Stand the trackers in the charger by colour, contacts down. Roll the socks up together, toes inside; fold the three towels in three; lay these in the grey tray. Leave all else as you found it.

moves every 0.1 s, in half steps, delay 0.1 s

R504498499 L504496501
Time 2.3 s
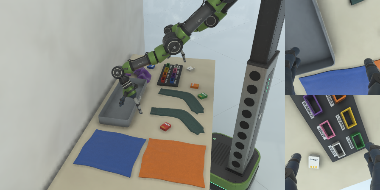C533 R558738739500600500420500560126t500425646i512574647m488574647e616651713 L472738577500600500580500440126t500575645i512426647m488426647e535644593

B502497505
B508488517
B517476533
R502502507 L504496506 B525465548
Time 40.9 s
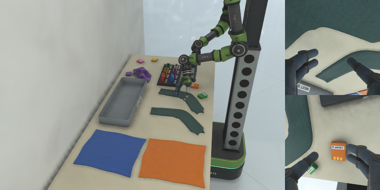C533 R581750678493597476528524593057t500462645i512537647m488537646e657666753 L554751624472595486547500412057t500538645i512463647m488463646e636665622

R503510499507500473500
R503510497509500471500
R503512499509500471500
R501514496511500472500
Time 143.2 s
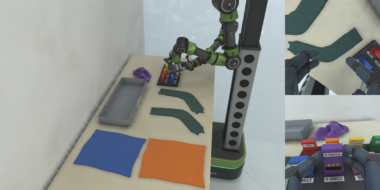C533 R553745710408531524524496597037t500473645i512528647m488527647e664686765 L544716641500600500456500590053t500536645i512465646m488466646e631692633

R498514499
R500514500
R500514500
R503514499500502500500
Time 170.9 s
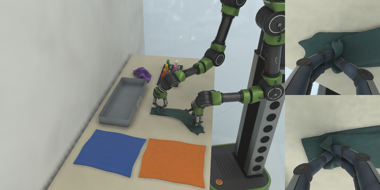C533 R518761604500600499597500476000t500493645i512507646m488506646e608691644 L569761563500600500471499596000t500509645i512496646m488495647e660693548

hold
hold
hold
L502500501
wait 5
R497500501t500518490i500487494m500487494 L503500499t500482491i500512494m500514493
R495500503t500501496i500502498m500502498 L503500497t500498497i500496499m500497498
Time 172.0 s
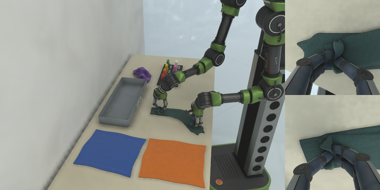C533 R518763604500600499597500475000t500493645i512507646m488506646e608691644 L569763563499600500471499596000t500509645i512496646m488495647e660693548

R495500503t500481500i500519500m500520500 L504500495t500517500i500478500m500479500
R493500502t500474501i500525501m500525501 L504500493t500524500i500473500m500473500
R493498502t500475501i500523501m500524501 L502500492t500524501i500475501m500475501
R495498503t500482500i500517500m500516500 L504500493t500515500i500487500m500484500
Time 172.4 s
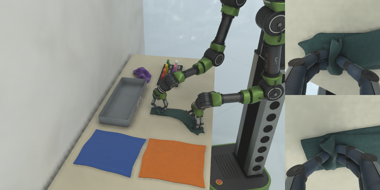C533 R517763604500600499597500475023t500480645i512520646m488519646e607691644 L570763562500600500471499596024t500521645i512480646m488481646e660693548

R495500503t500489499i500511499m500511499 L504500493t500508500i500495500m500490500
R495500503t500493500m500507500 L504500493t500505500i500499500
R495500503t500501500i500502500m500501500 L502498492t500502500i500501500m500498500
R494500504t500512498i500491499m500491499 L502498492t500493499i500505499m500506499
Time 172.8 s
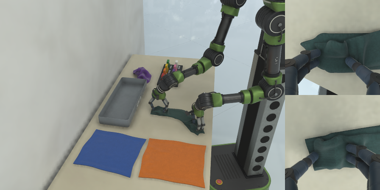C533 R516763605500600499597500475058t500462645i512536646m488536646e606691643 L570763561500600500471499596052t500536645i512468646m488465646e661693548

R494498504t500521496i500483498m500483498 L504498493t500484497i500510498m500513498
R493498502t500522495i500481497m500482497 L504500493t500477495i500515497m500518497
R493498502i500486498m500486498 L504500495t500484496
R493498502t500506500 L504500495t500494499i500507499m500507499
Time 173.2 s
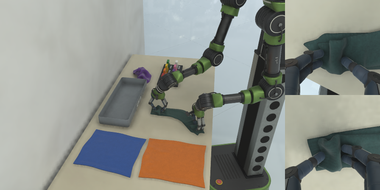C533 R514763605500600499597500475026t500480642i512523644m488523645e605690643 L570763560499600500471499596029t500522643i512477645m488476645e661693549

Rt500499502i500497501m500497501 Lt500500502i500503501m500503501
Rt500497503i500500502m500500502 Lt500503503i500500502m500500502
Rt500497503i500501502 L503498499t500503503i500499502m500499502
Rt500497502m500501501
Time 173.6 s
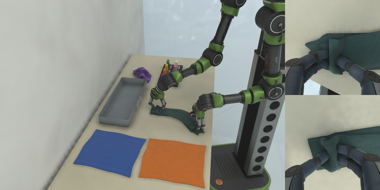C533 R513763605500600499597500475015t500485642i512516644m488516644e604690643 L571763559499600500471499596016t500516642i512484644m488483644e661693549

hold
Rt500499501
Rt500499501 Lt500501501
Rt500499501i500501501m500501501
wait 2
Li500500501m500500501
Rt500498500i500501500m500501500 Lt500502500i500498501m500498501
Rt500493500i500507500m500507500 Lt500507500i500492501m500493501
R499500502t500487500i500514500m500514500 L503500499t500513500i500486500m500487500
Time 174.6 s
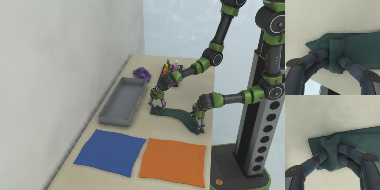C533 R513763605500600499597500475021t500480645i512518646m488518646e604690643 L571763559500600500471499596022t500521645i512482646m488481646e661693549

Rt500486500i500515500m500515500 Lt500513500i500485500m500486500
R497500501i500511500m500512500 L503500497i500490500m500488500
Ri500508500m500508500 Lt500506500m500492500
R497500501i500506500m500506500 Lm500497500
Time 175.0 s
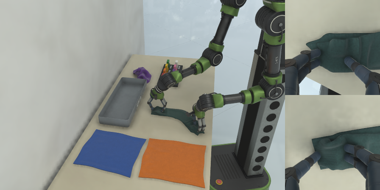C533 R513763605500600499597500475049t500466645i512532646m488533646e604690643 L571763558500600500471499596050t500534645i512467647m488467647e661693549

L503498499t500503500m500501500
R499498502 Lm500501500
L503498499t500500501
Ri500500501m500500501 Lt500499500
Ri500499501m500499501
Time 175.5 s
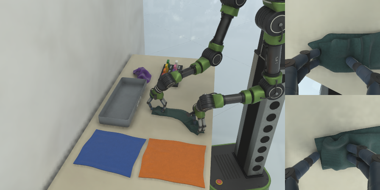C533 R512763606500600499597500475055t500465645i512537646m488537646e603690643 L571763558500600500471499596053t500536646i512467647m488466647e661693549

Ri500498500m500497500
Ri500498500
Ri500498500
R499500502i500498500m500498500 L501500498
R497500501i500498500m500499500 L501500496
R493500502 L504500493
R491498503 L505500491
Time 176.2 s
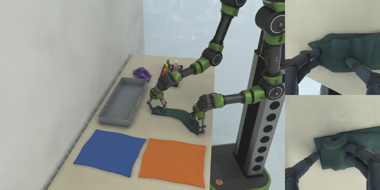C533 R512763606500600499597500475052t500465645i512534647m488534647e603690643 L571763558500600500471499596052t500535645i512467647m488466647e661693549

R488498505 L506500489
R486498504 L506498487
R488500505 L506498489
hold
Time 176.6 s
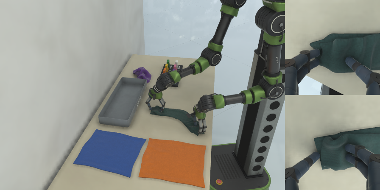C533 R510763606500600499597500475052t500465645i512534647m488534647e602689642 L572763556499600501471499596052t500536645i512467647m488466647e661692550

hold
R499498502 L503500499
hold
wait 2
L500498500
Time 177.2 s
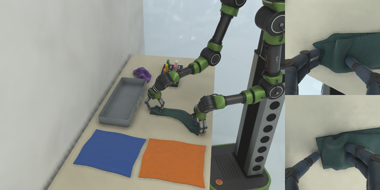C533 R509763607500600499597500475052t500465645i512534647m488534647e601689642 L572763555500600500471499596052t500536645i512467647m488466647e662692550

R502490501e500492500 L500490500t500499500e500492500
R502476501i500500499e500476500 L502476501e500476500
R502458501i500501500e500460500 L502458501e500460500
R502442501i500501500e502450501 L502442501e502450501
R502434501e502448501 L502434501e500446500
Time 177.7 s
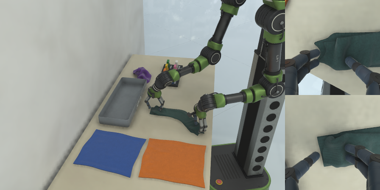C533 R509760607500600499597500475052t500465645i512533646m488534647e601686642 L572760555500600500471499596052t500535645i512467647m488466647e662689550

R502438501e500446500 L502438501e500446500
R502440501e500446500 L502440501e500446500
R502446501e498446499 L502446501e498446499
R500444500e500446500 L502446501e500446500
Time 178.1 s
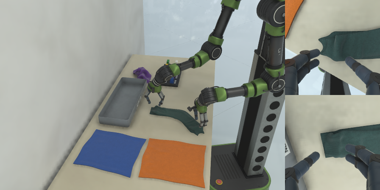C533 R509749607500600499597500475052t500465645i512534646m488534647e601677642 L572749555499600500471499596052t500535645i512467647m488466647e662681550

R502448501e498446499 L502448501e498446499
R502450501e498446499 L502450501e498446499
R502460501e496446499 L502460501e498448499
R502474501e496462499 Le498464499
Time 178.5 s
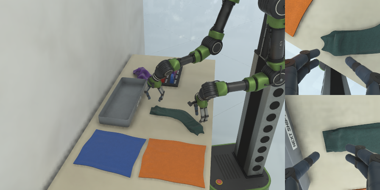C533 R509741607500600499597500475052t500465645i512534646m488534647e601669642 L572741555499600500471499596052t500535645i512467647m488466647e662672550

L501488503
hold
hold
hold
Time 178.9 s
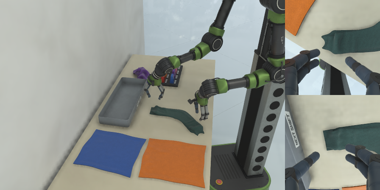C533 R509738606500600499597500475052t500465645i512534646m488534647e601664642 L572738555500600500471499596052t500535645i512467647m488466647e662667550

hold
B502504500
B506514499
B513528499
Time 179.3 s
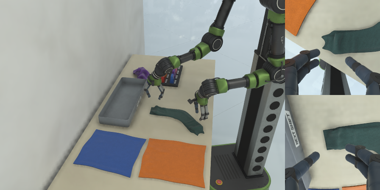C533 R509738606500600499597500475052t500465645i512534646m488534647e601664641 L572738554499600500471500596052t500535645i512467647m488466647e661667550

L499502491 B518540498
B522547498
B522549498
B521545498
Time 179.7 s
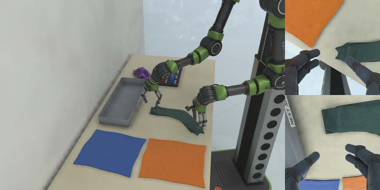C533 R503738587500600499597500475052t500465645i512534646m488534647e595664625 L565738535499600500472499596052t500535645i512467647m488466647e656667533

B516535498
B510521499
R506496514497500501500
hold
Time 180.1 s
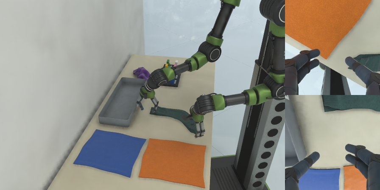C533 R498738573500600500597500474052t500465645i512534646m488534647e591664609 L560738521500600501472499596052t500535645i512466647m488466647e650667517

hold
hold
hold
hold
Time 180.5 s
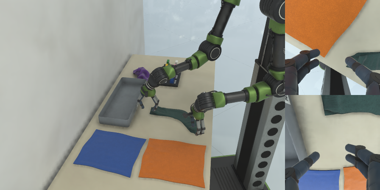C533 R498738576500600499597500474052t500465645i512534646m488534647e591664610 L561737524499600500472500596052t500535645i512466647m488466647e650667517

R501500496
hold
hold
hold
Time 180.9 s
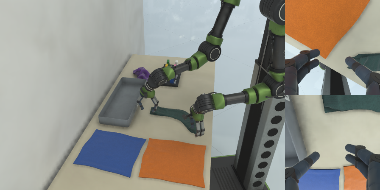C533 R498738574500600499597500474052t500465645i512534646m488534647e590664609 L560738522500600501472499596052t500535645i512466647m488466647e650667517

hold
hold
hold
R506498500t500505500i500495500m500495500 L499500496
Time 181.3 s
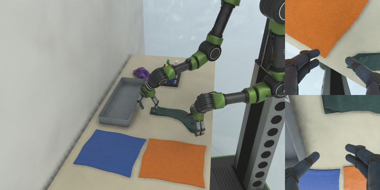C533 R498738575500600499597500474052t500465645i512534646m488534647e590664609 L560738523500600500472500596052t500535645i512466647m488466647e650667517

R516498503 L497498495
R532498506t500501500i500499500m500499500 L495498488
R548500509500502500500t500506499i500495499m500495499 L491498482
R571502508500506500500t500501500i500499500m500499500 L484500472500498500500
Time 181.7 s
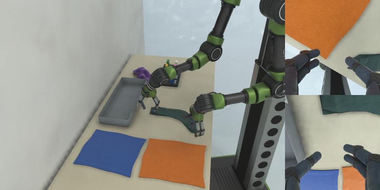C533 R501738575500600499597500474045t500468645i512531646m488531647e592665610 L560738521499600500472499596052t500535645i512466647m488466647e649668517

R592504507500512500500t500506499i500495499m500495499 L476500463500496500500
R609506501500518500500t500499501i500500501m500500501 L469500452500492500500
R618508494500524500500 L465500445500490500500
R622512487500532500500 L463500440498488499500
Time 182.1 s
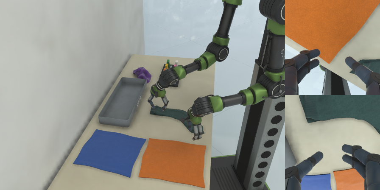C533 R516739576500600499595500467039t500472645i512528646m488528646e603668615 L555738515499600501469499595052t500535645i512466647m488466647e645668517

R619514482501536498500t500499500i500501500m500501500 L459500437498486499500
R614516478501540498500 L460500435498484499500
R607518474501542498500 L459500437498482499500
R598520471501544498500 L465500440500484500500
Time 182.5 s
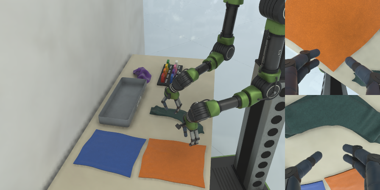C533 R535741572499600499586500449042t500470646i512529647m488529647e613669619 L549738504500600501462499592052t500535645i512466647m488466647e637669516

R591520471501544498500 L467500445500486500500
R583522470501544498500 L470498450500488500500
R579524471501544498500 L472500455498488499500
R575526469501544498500 L475500460497490501500
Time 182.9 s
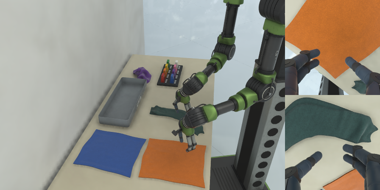C533 R550745567499600500570500429042t500470645i512529647m488529647e616669620 L543738495500600501454499589052t500535645i512466647m488466647e630669514

R571528468501544498500 L478500465497492501500
R567532469500542500500 L481498469
R562536470501540498500 L482498471500496500500
R553540471501532498500 L485498474500496500500
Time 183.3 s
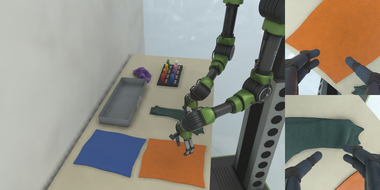C533 R561750562499600500551500414042t500470645i512529647m488529647e614669617 L539739489500600500451500587052t500535645i512466647m488466647e625669512

R544542474501524498500 L486498479
R533542481 L487498481
R523540486 L488498484
R515536492498502499500 L492500485
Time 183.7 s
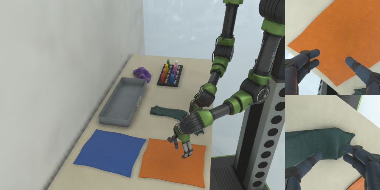C533 R568757558500600501539501408042t500470645i512529647m488529647e612669612 L536739485500600500449500586052t500535645i512466647m488466647e621669510

R508530496 L494498487
R504522499 L496498492
R502514501 L497498495
hold
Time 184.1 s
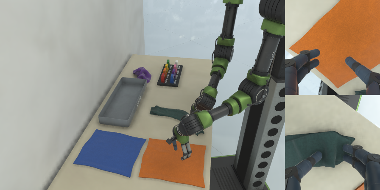C533 R569762557500600500539500408042t500470645i512529647m488529647e611668610 L535739483500600500449500586052t500535645i512466647m488466647e619669508

hold
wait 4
R501498503 L503498505
hold
hold
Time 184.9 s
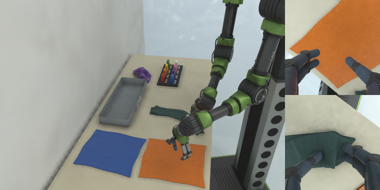C533 R569762557500600500539500408042t500470645i512529647m488529647e611668609 L535739483500600500449500586052t500535645i512466647m488466647e619669508

hold
L501498503
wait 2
R501500503
R501502503
R501504503 L501498503
hold
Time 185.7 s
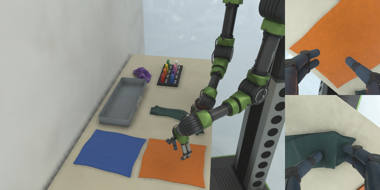C533 R569762557500600500539500408042t500470645i512529647m488529647e611668609 L535739483500600500449500586052t500535645i512466647m488466647e619669508

R502502501
R502502501
hold
R501502503
R501504503
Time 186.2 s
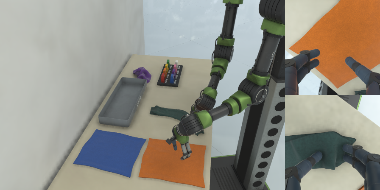C533 R569763557500600500539500408042t500470645i512529647m488529647e611668609 L535739483500600500449500586052t500535645i512466647m488466647e619669508

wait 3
Rt500505500i500495500m500495500
R501504504
R499504508i500495500m500495500
R499504510t500504500i500495500m500494500
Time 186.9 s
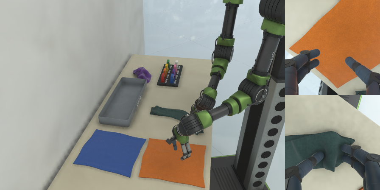C533 R569763557500600500539500408035t500474645i512525647m488525647e611668609 L535739483500600500449500586052t500535645i512466647m488466647e619669508

R499504510t500504500i500495500m500495500
R499502510t500504500i500495500m500495500
R499504510t500504500i500495500m500494499
R499504510t500504501m500495500
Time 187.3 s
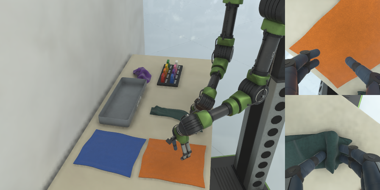C533 R568763558500600500539500408025t500478645i512520646m488520647e611668610 L535739483500600500449500586052t500535645i512466647m488466647e619669508

R499504510t500503501i500496500m500495500
Rt500504500i500496500m500495500
R501504509t500504500i500496500m500495500
R501504511t500504500i500496500m500495500
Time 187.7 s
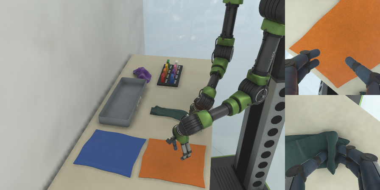C533 R568763559500600500539500408015t500483645i512516646m488514647e611668610 L535739483500600500449500586052t500535645i512466647m488466647e619669508

Rt500504500i500496500m500495500
Rt500504501i500496501m500494500
R503504505t500504500i500496500m500494499
Rt500504500i500495500m500494499
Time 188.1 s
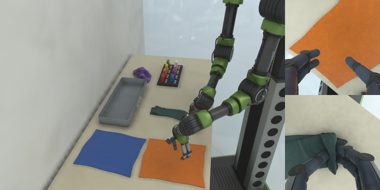C533 R567763560500600500539500408007t500487645i512512647m488510647e612668611 L535739483500600500449500586052t500535645i512466647m488466647e619669508

Rt500499500i500494500m500493499
Rt500499500
Ri500494500m500493499
Ri500494499m500493499
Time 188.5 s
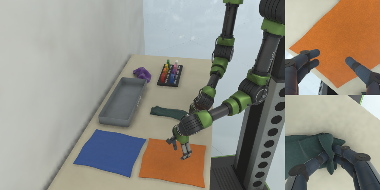C533 R567763560500600500539500408003t500486646i512507647m488506648e612668611 L535739483500600500449500586052t500535645i512466647m488466647e619669508

Ri500493499m500494499
Rt500506498i500496498m500494497
Rt500511496i500493496m500491495
Rt500515494i500490495m500488494
hold
R503502505496500499500i500490495
R503498505492500498500
